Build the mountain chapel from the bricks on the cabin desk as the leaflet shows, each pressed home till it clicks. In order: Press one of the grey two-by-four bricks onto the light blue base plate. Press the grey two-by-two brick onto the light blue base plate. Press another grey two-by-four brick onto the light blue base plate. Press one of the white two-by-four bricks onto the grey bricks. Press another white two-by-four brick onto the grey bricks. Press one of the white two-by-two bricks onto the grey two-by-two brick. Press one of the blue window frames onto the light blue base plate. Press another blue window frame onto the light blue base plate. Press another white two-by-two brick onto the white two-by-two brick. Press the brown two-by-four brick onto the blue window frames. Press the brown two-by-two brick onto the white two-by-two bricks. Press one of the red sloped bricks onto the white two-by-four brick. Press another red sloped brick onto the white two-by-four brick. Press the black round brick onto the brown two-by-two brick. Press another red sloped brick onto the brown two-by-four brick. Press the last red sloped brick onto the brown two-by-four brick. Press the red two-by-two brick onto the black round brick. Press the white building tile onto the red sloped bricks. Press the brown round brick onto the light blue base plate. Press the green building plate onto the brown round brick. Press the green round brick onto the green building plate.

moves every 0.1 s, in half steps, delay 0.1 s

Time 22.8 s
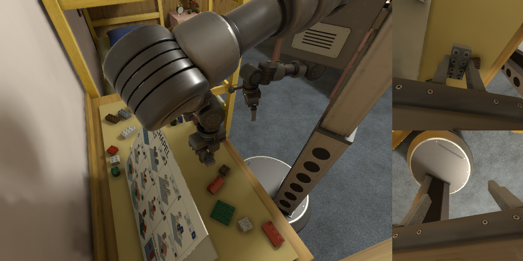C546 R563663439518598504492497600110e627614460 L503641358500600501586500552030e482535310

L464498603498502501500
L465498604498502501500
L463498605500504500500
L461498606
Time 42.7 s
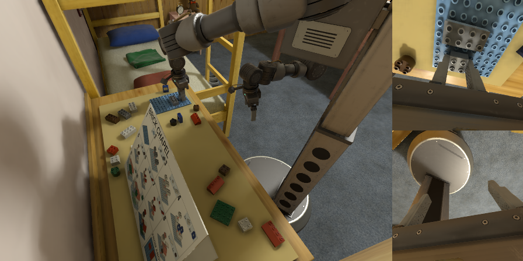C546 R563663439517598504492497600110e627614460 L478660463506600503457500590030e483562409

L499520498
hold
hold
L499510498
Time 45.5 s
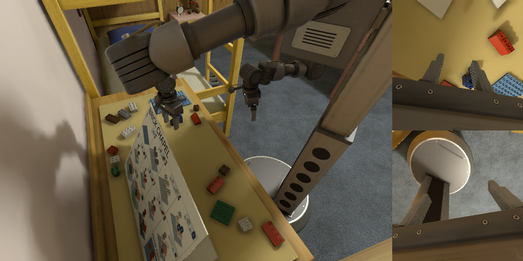C546 R563663439518598504492497600110e627614460 L471644396500600501426500568050e470547341

hold
L501500502500500500500
hold
hold
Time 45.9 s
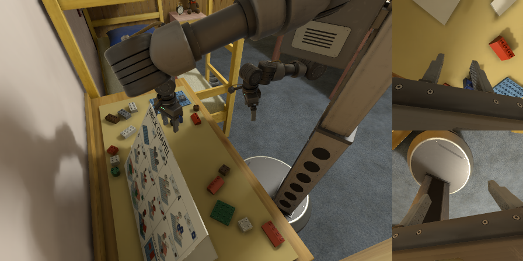C546 R563663439518598504492497600110e627614460 L471644394500600500426500567050e470547340

hold
hold
B500500493
B500500479
L499500503 B500500463
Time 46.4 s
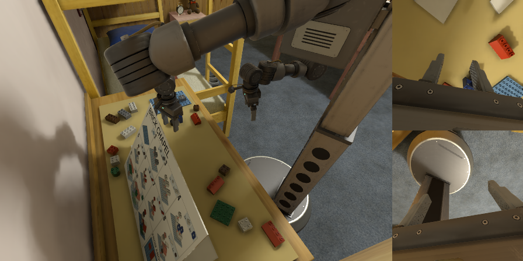C546 R564663440518598504495497600110e629614460 L470645398500600501428499569050e468547344

B500500451
R502500503 L501498504 B500500441
L501498504 B500500433
B500500429
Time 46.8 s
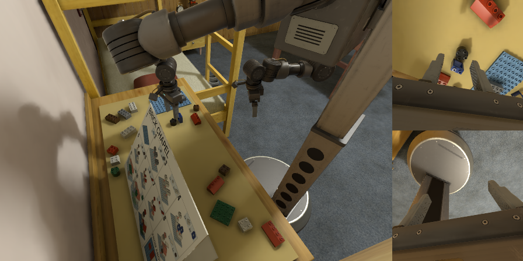C546 R571663448518598500512497599110e638614456 L471644423500600500441500581050e459547370

B500500428
B500500430
B500500437
R500500500 B500500446
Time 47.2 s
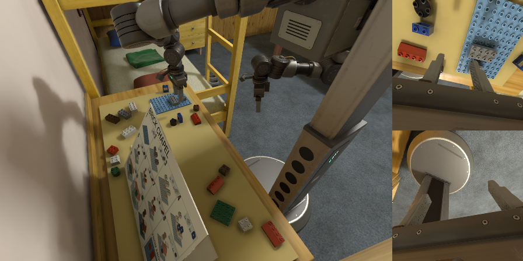C546 R580663456518598497532498595110e647614449 L477644452500600500459500591050e455547402

B500500457
B500500471
L498500497 B500500486
R499500498 L497500495 B506500497
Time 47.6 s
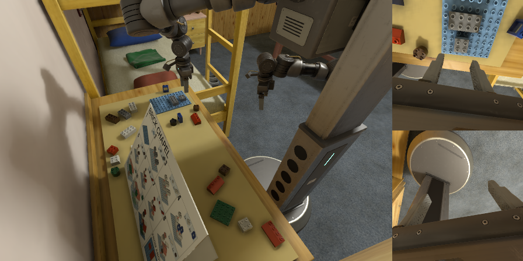C546 R585663458517598495541498591110e651614445 L482644464500600500468500595050e455547417

B518500501
R497500502 B534500501
B546500501
B553500500
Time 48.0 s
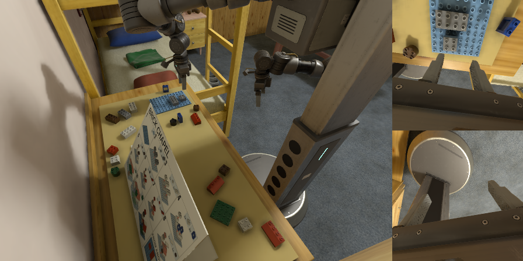C546 R580663469517598495541497591110e646614457 L477644474500600501468499595050e450547428

B555500500
B549500500
B539500500
B524500500
